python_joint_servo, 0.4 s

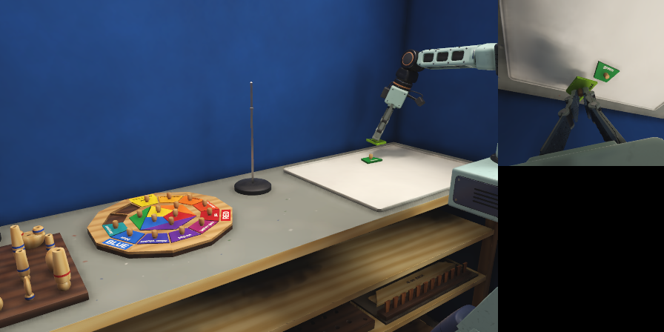R joints 60 82 79 58 -64 68 -41, 669 -284 89, 29 21 -93, -57 82 0, 12. Torso joints 360. Base. Camera -355 921 448, 81 -51 -30, -54 -84 -2
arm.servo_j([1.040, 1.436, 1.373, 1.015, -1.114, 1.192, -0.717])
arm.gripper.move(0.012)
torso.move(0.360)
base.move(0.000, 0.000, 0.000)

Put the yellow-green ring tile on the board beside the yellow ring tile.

arm.servo_j([1.170, 1.294, 1.349, 1.546, -1.192, 1.003, -0.228])
arm.gripper.move(0.000)
